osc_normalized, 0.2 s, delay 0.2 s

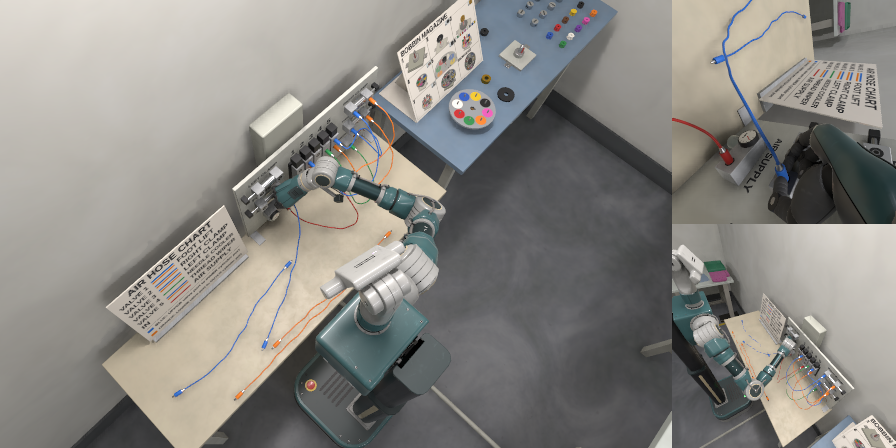R 555 -203 186, 64 -10 -76, -5 99 -16, 2, tips 20 34 106, 19 57 107, 6 45 62, -10 43 56, -22 42 51. Base. Camera -30 269 1702, 23 -31 -92, -73 -68 4

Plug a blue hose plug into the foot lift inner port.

[-0.018, 0.000, -0.002, 0.001, 0.000, -0.012, 0.85, -0.001, -0.017, 0.006, -0.007, 0.013, 0.000, 0.000, 0.000, 0.000, 0.000, 0.000, 0.000, 0.000, 0.000, 0.000, 0.000, 0.000, 0.000]
